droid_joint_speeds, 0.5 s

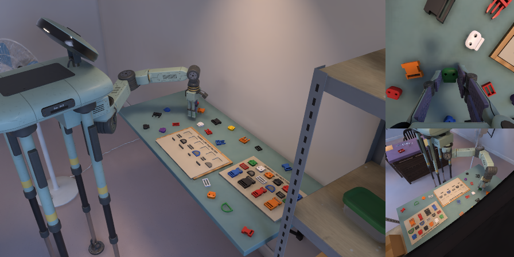R joints -42 96 83 91 84 97 21, 774 -36 41, 0 0 -100, -94 -33 0, 35. Torso joints 557. Base. Camera -369 -1257 1042, 57 61 -55, 73 -68 0

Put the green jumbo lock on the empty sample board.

[-0.02, 0.09, -0.08, 0.24, -0.13, 0.04, 0.84, 1.00, -0.001, 0.000, 0.000, 0.000]
